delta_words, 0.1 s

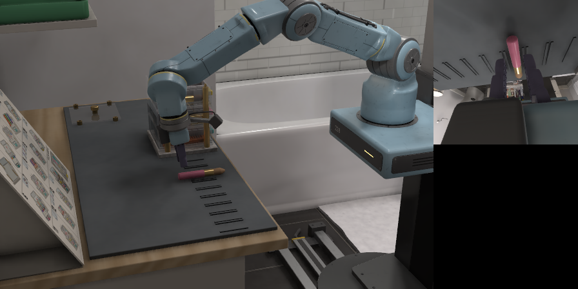R -86 602 1320, 14 99 4, -27 0 96, 23. Base. Camera 665, 0 39 92, 100 1 0

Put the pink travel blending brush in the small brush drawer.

hold
